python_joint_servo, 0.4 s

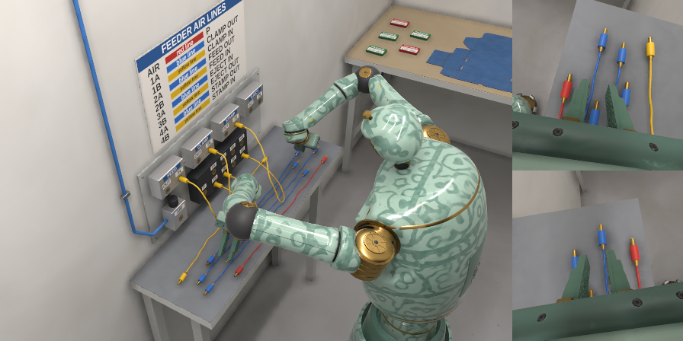R joints 122 34 -128 100 -138 117 -72, 532 -325 66, 4 -63 -77, -100 -8 2, 24. L joints 118 23 -124 96 -134 121 -63, 521 253 54, -1 64 -77, 100 1 -1, 24. Torso joints 228. Base. Camera -121 1106 1311, 40 -64 -66, -86 -51 -3
right.servo_j([2.134, 0.586, -2.230, 1.745, -2.407, 2.038, -1.250])
right.gripper.move(0.024)
left.servo_j([2.062, 0.401, -2.167, 1.672, -2.337, 2.119, -1.106])
left.gripper.move(0.024)
torso.move(0.228)
base.move(0.000, 0.000, 0.000)

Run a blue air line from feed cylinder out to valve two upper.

right.servo_j([2.052, 0.484, -2.223, 1.464, -2.368, 1.999, -1.320])
left.servo_j([2.025, 0.308, -2.182, 1.398, -2.304, 2.067, -1.241])
